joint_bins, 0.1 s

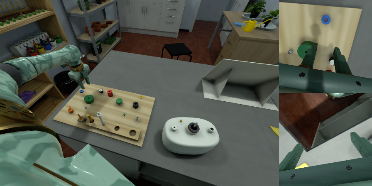R joints 87 78 -90 144 -132 103 -146, 305 -289 189, 0 0 -100, 0 100 0, 110. L joints 30 76 -32 69 109 -92 -67, 391 632 86, 0 -1 -100, 99 16 -1, 37. Torso joints 314. Base. Head 35 47. Camera 140 46 599, 56 39 -74, 57 -82 0

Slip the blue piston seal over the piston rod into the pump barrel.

128 128 128 128 128 128 128 255 135 119 129 107 122 127 113 86 128 128 128 128 128 128
